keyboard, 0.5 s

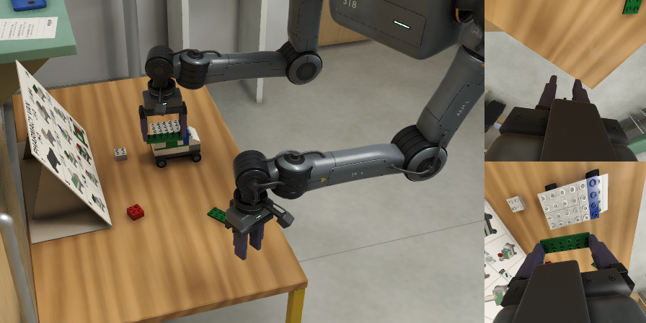R -172 1055 1456, 0 100 0, 97 0 22, 88. L 45 1059 1049, 0 100 0, 73 0 68, 33. Base. Camera 1183, 2 62 79, 100 -3 0

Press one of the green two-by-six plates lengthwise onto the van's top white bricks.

R> d9 r1 w45 q4 x13
